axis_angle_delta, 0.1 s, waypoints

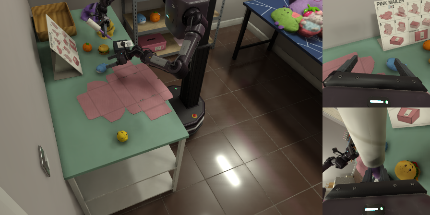R 526 -281 940, 19 87 -46, 46 -50 -74, 20. L 582 13 920, 89 -26 -37, -34 -92 -19, 110. Base. Camera 849 1379 2015, -29 -59 -75, -92 40 4

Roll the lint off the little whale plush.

right position: -0.8 -1.8 0.0; rotation: -0.11 -0.84 0.53 6.8; gripper: 0.0
left position: 0.0 -0.6 -0.1; rotation: -0.06 1.00 0.05 6.0
base: 0.0 0.0 0.0
